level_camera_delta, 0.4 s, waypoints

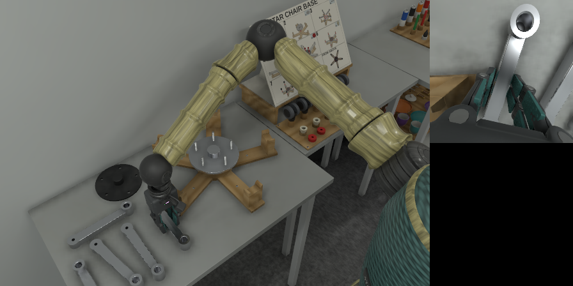R -191 1022 691, 0 100 -1, -80 -1 -60, 35. Camera 1033, -3 71 70, 100 4 0

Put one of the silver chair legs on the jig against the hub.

R500500500500500500483
